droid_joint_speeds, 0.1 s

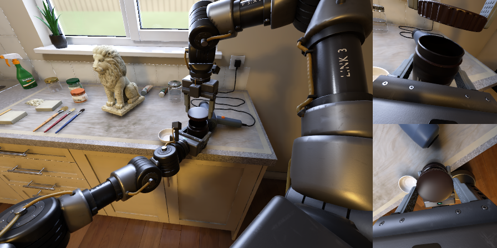R joints -33 141 32 105 -66 36 -152, 486 -406 160, 0 -1 -100, -92 -39 1, 79. L joints 71 -22 -99 66 6 -20 -103, 488 -411 64, 34 -93 -14, -94 -35 0, 81. Torso joints 676. Camera 118 -55 477, 63 -50 -59, -62 -78 0

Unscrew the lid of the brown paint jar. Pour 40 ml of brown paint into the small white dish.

[0.08, -0.04, -0.04, 0.03, -0.04, 0.02, -0.05, 0.37, 0.00, 0.00, 0.00, 0.00, 0.00, 0.00, 0.00, 0.35, 0.001]
